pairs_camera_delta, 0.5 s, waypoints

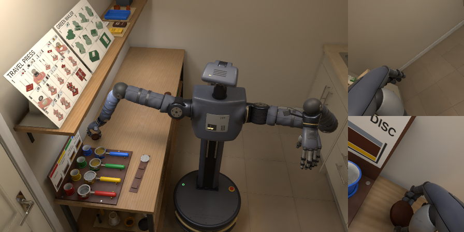R -544 137 1975, 1 75 66, -96 -19 23, 51, tips 15 13 124, 24 79 126, 6 78 125, -10 40 61, -21 39 55. L 551 174 1241, 1 75 66, 12 -66 74, 96, tips 15 12 123, 21 -106 124, 4 -106 125, -13 -107 122, -28 -104 102. Base. Camera 1440, -1 -75 -66

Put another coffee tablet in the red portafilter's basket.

R: position x=+30 y=+7 z=-99 rotation rx=+0.1 ry=-0.7 rz=-0.5 grip=-14 thumb thumb_x=+1 thumb_y=+12 thumb_z=-1 index index_x=-1 index_y=-6 index_z=+0 middle middle_x=+0 middle_y=-6 middle_z=-1 ring ring_x=+0 ring_y=+1 ring_z=-4 little little_x=+0 little_y=+1 little_z=-2 | L: position x=+1 y=+0 z=+0 rotation rx=+0.0 ry=+0.0 rz=+0.0 | base forward=+0 left=+0 turn_left=+0.0
